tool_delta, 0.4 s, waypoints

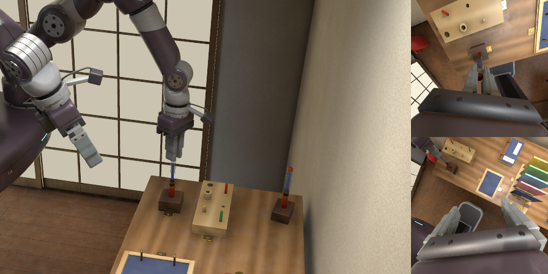R -201 548 917, 38 90 21, 47 1 -88, 94. L -33 728 1206, -1 100 0, -59 -1 -81, 14. Base. Camera 898, 3 49 87, 100 -7 0

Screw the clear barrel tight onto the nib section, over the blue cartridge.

L500500523500500500496 B500500500
